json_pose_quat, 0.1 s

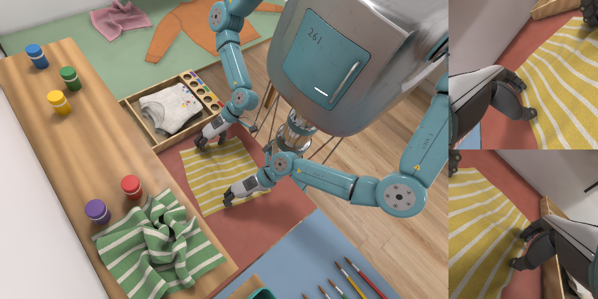R 338 -130 15, 1 0 -100, 97 -24 1, 53, tips 14 13 125, 21 81 125, 4 81 125. L 384 83 15, 2 0 -100, -97 24 -2, 51, tips 15 -14 124, 21 -79 125, 4 -80 125. Base. Camera 700 261 866, -39 -35 -85, -79 61 11
{"right": {"position": [0.338, -0.130, 0.015], "rotation": [0.004, 0.787, 0.617, 0.004], "gripper": 0.053, "thumb": [0.014, 0.013, 0.125], "index": [0.021, 0.081, 0.125], "middle": [0.004, 0.081, 0.125]}, "left": {"position": [0.384, 0.083, 0.015], "rotation": [0.005, -0.618, 0.787, -0.006], "gripper": 0.051, "thumb": [0.015, -0.014, 0.124], "index": [0.021, -0.079, 0.125], "middle": [0.004, -0.080, 0.125]}, "base": [0.000, 0.000, 0.000]}

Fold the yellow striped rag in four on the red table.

{"right": {"position": [0.337, -0.130, 0.012], "rotation": [0.008, 0.787, 0.617, 0.006], "gripper": 0.048, "thumb": [0.016, 0.016, 0.125], "index": [0.021, 0.077, 0.125], "middle": [0.004, 0.077, 0.125]}, "left": {"position": [0.384, 0.083, 0.012], "rotation": [0.006, -0.618, 0.786, -0.007], "gripper": 0.045, "thumb": [0.015, -0.018, 0.124], "index": [0.021, -0.075, 0.125], "middle": [0.004, -0.076, 0.125]}}
